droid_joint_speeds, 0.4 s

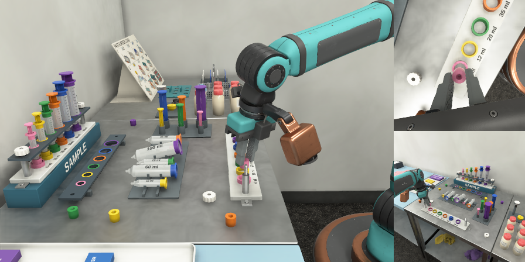R joints -4 -5 108 -13 75 -99, 607 -11 77, 5 -21 -98, -96 -26 0, 21. Camera 941 641 430, -29 -88 -36, -94 33 -4

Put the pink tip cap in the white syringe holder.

[0.01, 0.01, 0.08, 0.00, -0.10, 0.02, 1.00]
